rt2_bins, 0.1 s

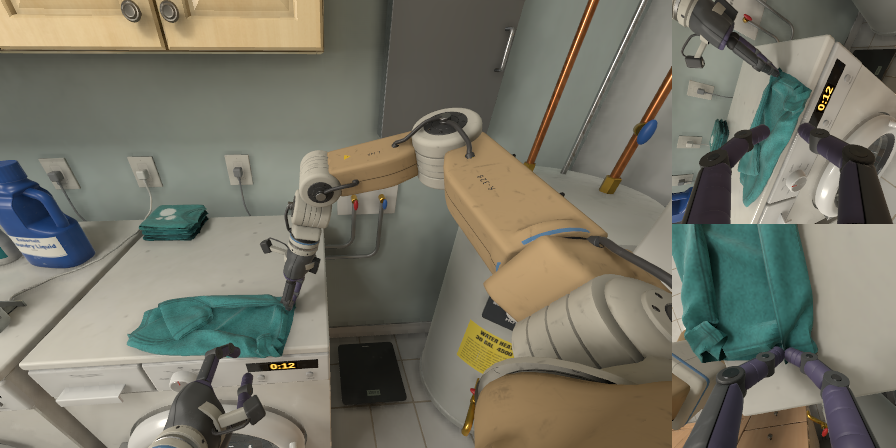R 460 -290 33, 11 22 -97, 50 -85 -14, 0, tips 0 -7 147, 0 8 148. L 373 -129 74, 59 -65 -48, -62 2 -79, 30, tips 0 23 146, 0 -23 147. Base. Head -45 31. Camera 89 -65 499, 60 -60 -52, -70 -71 0

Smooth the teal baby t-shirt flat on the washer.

0 127 129 127 128 128 128 255 128 128 128 128 128 128 128 128 128 128 128 128 195 128 128 128 128 128 128 128 128 128 128 128
